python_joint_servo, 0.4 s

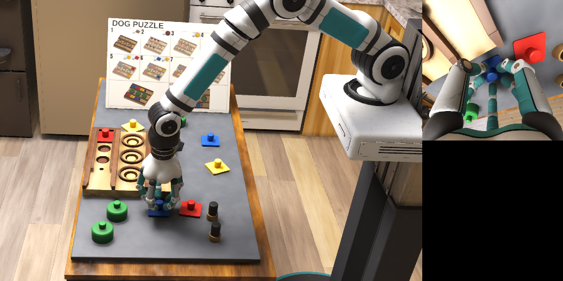R joints -14 53 92 -1 35 -82, 616 143 52, 0 -1 -100, -13 99 -1, 35, tips 0 -25 147, 24 -8 147, 15 20 146, -15 21 147, -24 -8 147. Torso joints 839. Base. Camera 668 1356 1033, -12 -83 -54, -99 8 9
arm.servo_j([-0.252, 0.922, 1.603, -0.009, 0.612, -1.438])
arm.gripper.move(0.035)
arm.move_thumb(0.000, -0.025, 0.147)
arm.move_index(0.024, -0.008, 0.147)
arm.move_middle(0.015, 0.020, 0.146)
arm.move_ring(-0.015, 0.021, 0.147)
arm.move_little(-0.024, -0.008, 0.147)
torso.move(0.839)
base.move(0.000, 0.000, 0.000)

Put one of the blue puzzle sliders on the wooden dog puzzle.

arm.servo_j([-0.253, 0.894, 1.612, -0.009, 0.633, -1.438])
arm.move_index(0.024, -0.008, 0.146)
arm.move_middle(0.016, 0.021, 0.146)
arm.move_ring(-0.015, 0.020, 0.147)
arm.move_little(-0.025, -0.008, 0.147)
